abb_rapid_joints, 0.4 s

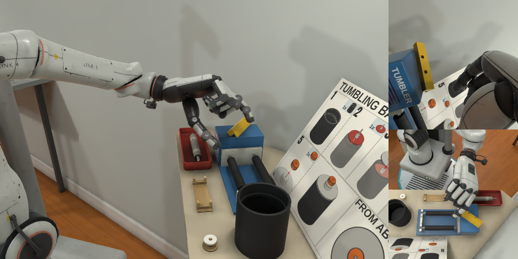R joints -77 -11 125 -108 80 49, 409 370 139, 72 -30 -63, 66 58 47, 56, tips 21 13 177, 22 121 178, 8 62 104, -14 58 89, -31 57 80. Torso joints 241. Camera 535 -345 487, -27 86 -43, 96 29 -1
MoveAbsJ [-77.0,-10.9,124.7,-108.5,79.8,49.1], vmax, fine, tool0;
g_MoveTo 56.5;
Set_thumb [21.3,13.5,176.5];
Set_index [21.7,120.5,177.7];
Set_middle [8.5,62.0,103.9];
Set_ring [-14.2,58.0,89.5];
Set_little [-30.8,56.5,80.1];
Set_torso [240.7];

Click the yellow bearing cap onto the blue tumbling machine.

MoveAbsJ [-77.3,-9.8,122.8,-107.1,71.4,38.4], vmax, fine, tool0;
g_MoveTo 77.9;
Set_thumb [21.3,-1.5,176.5];
Set_index [21.7,133.7,177.7];
Set_middle [8.5,61.9,105.4];
Set_ring [-14.2,57.5,93.3];
Set_little [-30.4,56.6,83.3];
